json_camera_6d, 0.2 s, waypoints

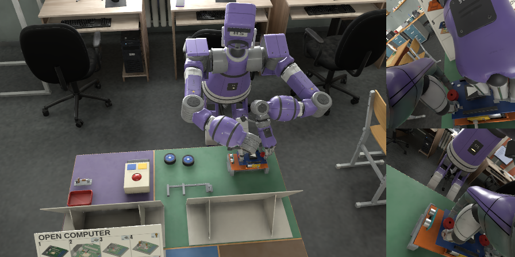R 220 125 1695, 0 71 70, 3 -70 71, 15, tips 15 25 124, 15 68 125, 6 43 73, -10 40 66. L 324 117 1701, 1 71 70, -38 -65 66, 15, tips 15 -26 124, 16 -68 126, 7 -44 74, -10 -40 66. Base. Camera 1363, -1 -71 -70
{"right": {"position": [0.220, 0.125, 1.695], "rotation": [-0.999, -0.023, 0.024, 0.033, -0.703, 0.710], "gripper": 0.015, "thumb": [0.015, 0.025, 0.124], "index": [0.015, 0.068, 0.125], "middle": [0.006, 0.043, 0.073], "ring": [-0.010, 0.040, 0.066]}, "left": {"position": [0.324, 0.117, 1.701], "rotation": [-0.925, 0.273, -0.262, -0.379, -0.648, 0.661], "gripper": 0.015, "thumb": [0.015, -0.026, 0.124], "index": [0.016, -0.068, 0.126], "middle": [0.007, -0.044, 0.074], "ring": [-0.010, -0.040, 0.066]}, "base": [0.000, 0.000, 0.000]}

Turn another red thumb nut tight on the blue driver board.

{"right": {"position": [0.220, 0.125, 1.695], "rotation": [-0.999, -0.029, 0.030, 0.042, -0.703, 0.710], "gripper": 0.010, "thumb": [0.015, 0.029, 0.124], "index": [0.015, 0.065, 0.125], "middle": [0.006, 0.043, 0.073], "ring": [-0.010, 0.040, 0.066]}, "left": {"position": [0.323, 0.116, 1.701], "rotation": [-0.929, 0.268, -0.257, -0.371, -0.650, 0.663], "gripper": 0.009, "thumb": [0.015, -0.030, 0.124], "index": [0.016, -0.063, 0.125], "middle": [0.007, -0.044, 0.074], "ring": [-0.010, -0.040, 0.065]}, "base": [0.000, 0.000, 0.000]}
